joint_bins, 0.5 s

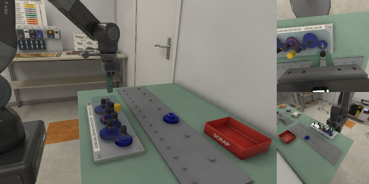R joints -28 26 104 0 51 28, 434 123 79, 0 0 -100, 1 100 0, 17. Torso joints 391. Base. Camera 310 -551 323, 33 87 -35, 94 -34 3

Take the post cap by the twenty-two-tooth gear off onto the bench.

140 166 106 128 112 116 0 128 128 128 128
